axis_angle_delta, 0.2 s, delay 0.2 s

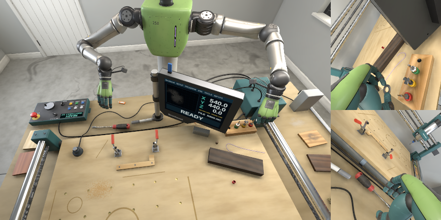R 498 -257 142, 9 -12 -99, 96 28 5, 46, tips 15 16 124, 21 77 125, 4 77 125, -12 78 122, -27 80 110. L 521 547 173, 3 13 -99, -94 34 2, 9, tips 18 -29 107, 18 -63 108, 7 -44 64, -10 -43 57, -21 -41 52. Camera 1066 165 884, -60 -10 -79, -16 99 -1

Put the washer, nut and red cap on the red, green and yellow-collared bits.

right position: 0.0 0.0 0.0; rotation: -0.99 -0.10 -0.11 0.1; gripper: 4.6; thumb: 0.0 0.0 0.0; index: 0.0 0.1 0.0; middle: 0.0 0.0 0.0; ring: 0.0 0.0 0.0; little: 0.0 -0.1 0.0
left position: -2.1 -0.5 -0.6; rotation: 0.12 -0.69 -0.71 0.7; gripper: 0.0; thumb: 0.0 -0.3 -0.1; index: 0.1 0.5 -0.2; middle: 0.0 0.0 0.0; ring: 0.0 0.0 0.0; little: 0.0 0.0 0.0
